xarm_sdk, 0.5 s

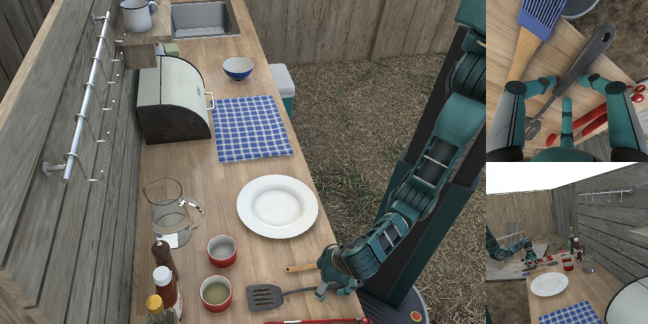R 399 -104 17, 7 2 -100, 63 78 6, 42, tips 0 -29 152, 26 15 152, -26 15 152. Camera 932 1 996, -57 -43 -70, -59 80 -1
arm.set_servo_cartesian([399.1, -103.6, 16.7, 176.5, 2.4, 141.0])
arm.set_gripper_position(243)
arm.move_thumb(0.0, -28.9, 152.0)
arm.move_index(25.8, 14.9, 152.4)
arm.move_middle(-25.6, 14.8, 152.4)

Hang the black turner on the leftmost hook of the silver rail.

arm.set_servo_cartesian([399.2, -103.4, 15.0, 176.6, 2.3, 141.2])
arm.set_gripper_position(193)
arm.move_thumb(0.0, -24.8, 152.0)
arm.move_index(21.7, 12.9, 152.4)
arm.move_middle(-21.6, 12.8, 152.4)
